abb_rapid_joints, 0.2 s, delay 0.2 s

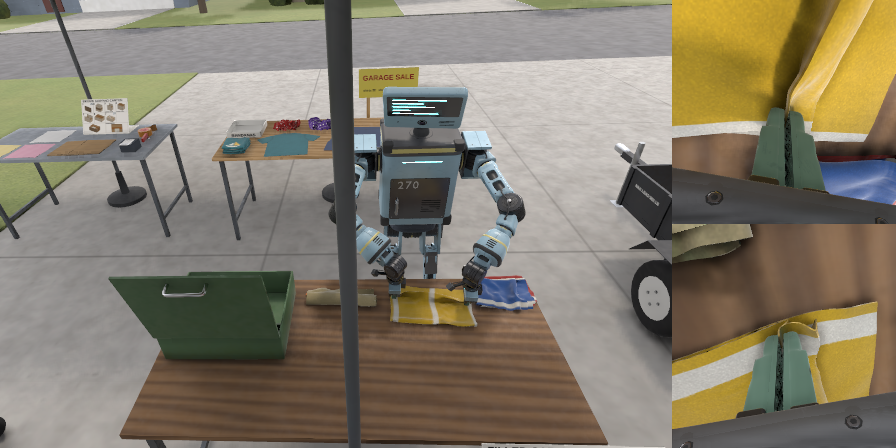R joints 87 20 -115 75 -80 66 -34, 436 -132 22, -24 2 -97, -97 8 24, 2. L joints 86 18 -115 62 -78 71 -54, 478 166 22, -24 4 -97, -97 10 24, 2. Torso joints 515. Base. Camera 1723 -274 1265, -83 -6 -56, -4 100 -5
T_ROB_R: MoveAbsJ [86.8,20.4,-115.2,74.7,-79.8,66.3,-33.9], vmax, fine, tool0;
T_ROB_R: g_MoveTo 2.4;
T_ROB_L: MoveAbsJ [86.3,17.8,-115.2,62.3,-78.1,71.0,-53.5], vmax, fine, tool0;
T_ROB_L: g_MoveTo 2.4;
Set_torso [515.3];
Set_base [0.0,0.0,0.0];

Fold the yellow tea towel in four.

T_ROB_R: MoveAbsJ [90.3,23.3,-119.6,87.2,-93.8,57.8,-19.1], vmax, fine, tool0;
T_ROB_R: g_MoveTo 0.0;
T_ROB_L: MoveAbsJ [90.7,23.2,-120.1,77.7,-88.6,58.5,-40.3], vmax, fine, tool0;
T_ROB_L: g_MoveTo 0.0;
